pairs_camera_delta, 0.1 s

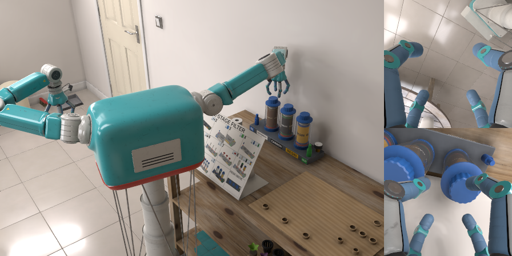R 441 -184 2182, 5 85 52, -5 -51 86, 60, tips 0 -36 123, 37 0 123, 0 36 123, -37 0 123. L -585 -50 1898, 5 85 52, 95 -19 23, 80, tips 0 46 123, 47 0 123, 0 -47 123, -46 0 123. Base. Camera 1259, -5 -85 -52

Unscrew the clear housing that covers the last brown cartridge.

R: position x=-13 y=-12 z=+18 rotation rx=-0.1 ry=-2.1 rz=-1.3 grip=-1 thumb thumb_x=+0 thumb_y=+0 thumb_z=+0 index index_x=+0 index_y=+0 index_z=+0 middle middle_x=+0 middle_y=-1 middle_z=+0 ring ring_x=+0 ring_y=+0 ring_z=-1 | L: position x=+1 y=+0 z=+0 rotation rx=+0.0 ry=+0.0 rz=+0.1 thumb thumb_x=+0 thumb_y=-1 thumb_z=+0 index index_x=+0 index_y=+0 index_z=+0 middle middle_x=+0 middle_y=+0 middle_z=+0 ring ring_x=+0 ring_y=+0 ring_z=+0 | base forward=+0 left=+0 turn_left=+0.0
